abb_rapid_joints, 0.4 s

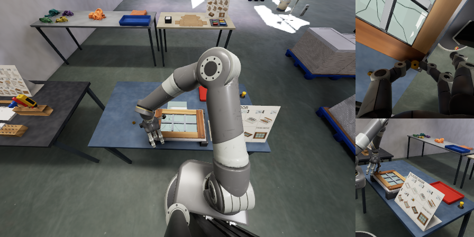R joints -18 44 46 114 -60 50 -136, 342 406 927, 0 0 -100, -82 -57 0, 18, tips 0 -21 175, 30 95 176, 0 20 178, -30 96 176. Torso joints 825. Base. Head 11 57. Camera 9 171 1681, 53 10 -84, 19 -98 0
MoveAbsJ [-17.9,43.8,46.1,113.5,-60.0,50.3,-135.6], vmax, fine, tool0;
g_MoveTo 18.0;
Set_thumb [0.0,-21.2,175.5];
Set_index [30.3,95.1,176.0];
Set_middle [0.0,20.0,177.7];
Set_ring [-30.3,95.8,176.2];
Set_torso [825.0];
Set_base [0.0,0.0,0.0];
Set_head [11.1,57.0];

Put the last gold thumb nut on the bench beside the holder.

MoveAbsJ [-17.3,42.9,46.9,113.7,-59.2,51.1,-136.2], vmax, fine, tool0;
g_MoveTo 3.4;
Set_thumb [0.0,-7.2,169.5];
Set_index [30.3,94.7,176.2];
Set_middle [0.0,-3.5,168.3];
Set_ring [-30.3,94.8,176.2];
Set_head [11.1,57.1];
